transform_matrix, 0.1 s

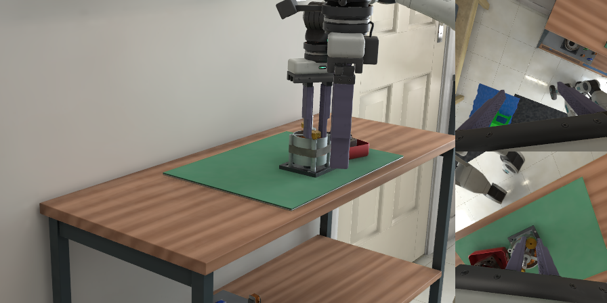R 450 -155 907, 0 0 -100, 91 41 0, 25. L 408 447 1045, 0 0 -100, 0 -100 0, 128. Base. Camera 432 1514 1343, 12 -95 -28, -99 -13 2
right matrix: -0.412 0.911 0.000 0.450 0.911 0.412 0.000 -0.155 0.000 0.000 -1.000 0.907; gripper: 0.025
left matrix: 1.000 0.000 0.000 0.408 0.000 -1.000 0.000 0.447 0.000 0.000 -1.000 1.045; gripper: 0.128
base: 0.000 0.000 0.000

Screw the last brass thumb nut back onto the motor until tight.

right matrix: 0.038 0.999 0.000 0.450 0.999 -0.038 0.000 -0.155 0.000 0.000 -1.000 0.906; gripper: 0.000
